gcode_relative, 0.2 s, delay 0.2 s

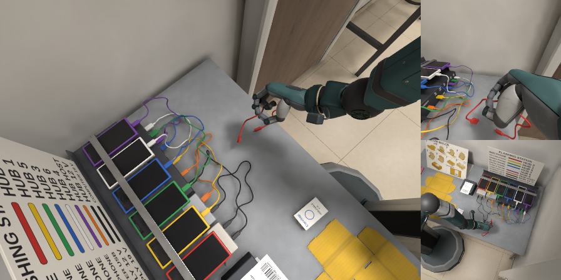R 539 274 183, 14 60 -79, 97 -23 0, 0, tips 17 36 106, 20 50 108, 7 44 66. Base. Camera 415 501 719, 27 -16 -95, -64 -77 -5

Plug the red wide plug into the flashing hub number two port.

G91 G1 X15.8 Y0.1 Z-7.8 A0.0 B0.0 C-0.9 S0.0
